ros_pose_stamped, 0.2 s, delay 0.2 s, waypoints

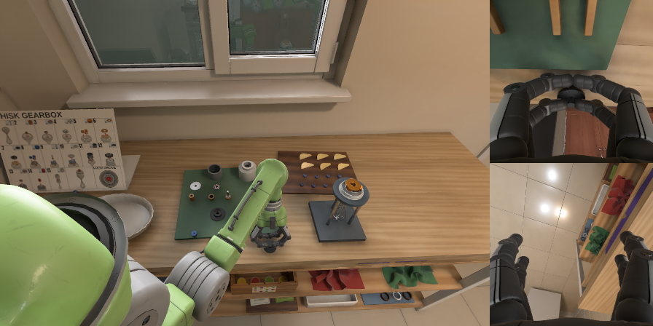R 474 -426 185, 0 0 -100, 64 77 0, 126, tips 18 -74 147, 18 74 147, -18 74 147, -18 -74 147. L 434 127 10, -26 -15 -95, 52 -86 0, 0, tips 18 8 130, 18 -5 130, -18 -12 131, -18 12 131. Base. Head 28 46. Camera 105 37 713, 61 33 -72, 47 -88 0
right_pose: {position: {x: 0.4735, y: -0.4258, z: 0.1850}, orientation: {x: 0.341, y: 0.940, z: 0.000, w: 0.000}}
right_gripper: {position: 0.1261}
right_thumb: {thumb_x: 0.0184, thumb_y: -0.0738, thumb_z: 0.1467}
right_index: {index_x: 0.0184, index_y: 0.0737, index_z: 0.1467}
right_middle: {middle_x: -0.0184, middle_y: 0.0737, middle_z: 0.1467}
right_ring: {ring_x: -0.0184, ring_y: -0.0737, ring_z: 0.1467}
left_pose: {position: {x: 0.4336, y: 0.1267, z: 0.0102}, orientation: {x: 0.952, y: 0.265, z: -0.146, w: 0.040}}
left_gripper: {position: 0.0000}
left_thumb: {thumb_x: 0.0182, thumb_y: 0.0075, thumb_z: 0.1303}
left_index: {index_x: 0.0184, index_y: -0.0053, index_z: 0.1304}
left_middle: {middle_x: -0.0184, middle_y: -0.0116, middle_z: 0.1308}
left_ring: {ring_x: -0.0184, ring_y: 0.0119, ring_z: 0.1308}
base: {forward: 0.0000, left: 0.0000, turn_left: 0.000}
head: {pan: 0.489, tilt: 0.799}

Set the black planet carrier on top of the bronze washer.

right_pose: {position: {x: 0.4735, y: -0.4260, z: 0.1850}, orientation: {x: 0.340, y: 0.941, z: 0.003, w: 0.000}}
left_pose: {position: {x: 0.4381, y: 0.1259, z: 0.0320}, orientation: {x: 0.952, y: 0.302, z: -0.052, w: 0.017}}
left_gripper: {position: 0.0001}
left_thumb: {thumb_x: 0.0182, thumb_y: 0.0058, thumb_z: 0.1295}
left_index: {index_x: 0.0184, index_y: -0.0032, index_z: 0.1286}
left_middle: {middle_x: -0.0184, middle_y: -0.0089, middle_z: 0.1286}
left_ring: {ring_x: -0.0184, ring_y: 0.0091, ring_z: 0.1286}
base: {forward: 0.0006, left: -0.0005, turn_left: 0.000}
head: {pan: 0.486, tilt: 0.799}
